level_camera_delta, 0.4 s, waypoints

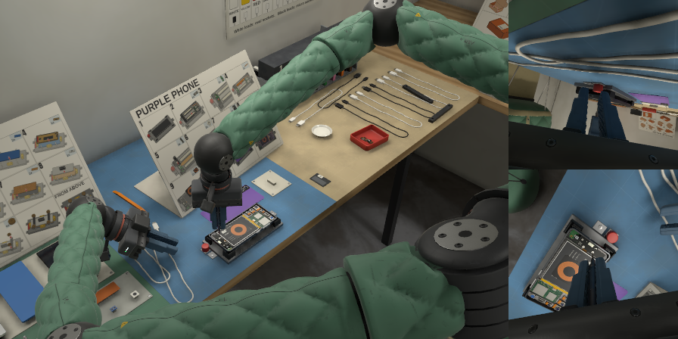R -86 917 917, 0 100 1, -100 0 -7, 9. L -196 957 881, 84 53 6, -6 0 100, 14. Base. Camera 994, 0 64 77, 100 0 0

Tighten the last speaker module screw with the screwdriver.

R501504499499559501492 L500500500 B500500500
